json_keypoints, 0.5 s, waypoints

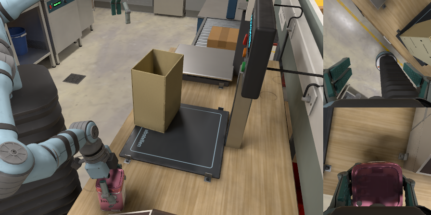R 254 -399 70, 23 -15 -96, -56 -83 0, 79. L 553 211 364, 0 0 -100, 0 -100 0, 120. Camera 113 -927 775, 40 70 -60, 87 -49 1
{"right": {"points": [226.4, -380.4, 185.4, 281.7, -358.1, 70.2, 226.3, -439.6, 70.0]}, "left": {"points": [553.3, 211.2, 484.0, 552.8, 141.3, 364.0, 552.9, 281.3, 364.1]}}

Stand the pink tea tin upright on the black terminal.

{"right": {"points": [253.1, -371.7, 216.9, 306.0, -353.9, 101.9, 256.3, -427.3, 101.8]}, "left": {"points": [552.8, 212.0, 484.2, 552.4, 142.1, 364.2, 552.5, 282.1, 364.3]}}
